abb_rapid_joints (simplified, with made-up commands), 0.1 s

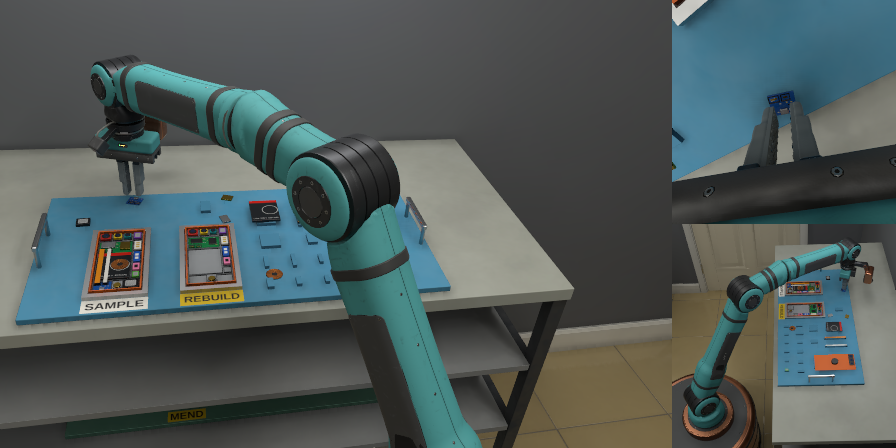R joints -38 26 72 0 82 52, 738 526 42, 0 0 -100, 25 97 0, 14. Camera -384 334 710, 82 -17 -55, -15 -99 8
MoveAbsJ [-37.8,26.4,71.6,0.0,81.9,52.1], v10, fine, tool0;
g_MoveTo 14.0;

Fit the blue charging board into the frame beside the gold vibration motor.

MoveAbsJ [-37.8,26.5,72.4,0.0,81.0,52.0], v40, fine, tool0;
